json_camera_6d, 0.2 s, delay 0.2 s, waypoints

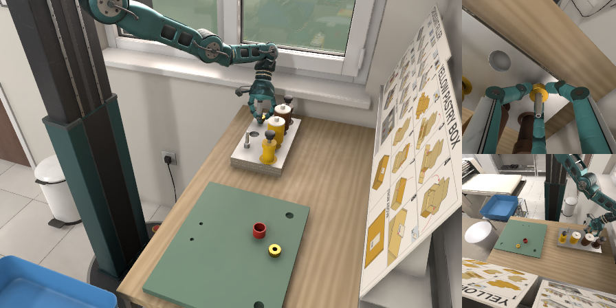R 116 -143 1392, 1 79 61, 23 -60 77, 26, tips 0 -21 151, 18 10 151, -19 11 151. Base. Camera 810, -1 -79 -61
{"arm": {"position": [0.116, -0.143, 1.392], "rotation": [-0.973, -0.136, 0.187, 0.231, -0.597, 0.768], "gripper": 0.026, "thumb": [0.000, -0.021, 0.151], "index": [0.018, 0.010, 0.151], "middle": [-0.019, 0.011, 0.151]}, "base": [0.000, 0.000, 0.000]}

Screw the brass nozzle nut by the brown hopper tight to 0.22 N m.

{"arm": {"position": [0.117, -0.145, 1.391], "rotation": [-0.983, 0.115, -0.140, -0.181, -0.601, 0.779], "gripper": 0.029, "thumb": [0.000, -0.023, 0.151], "index": [0.019, 0.010, 0.151], "middle": [-0.020, 0.011, 0.151]}, "base": [0.000, 0.000, 0.000]}
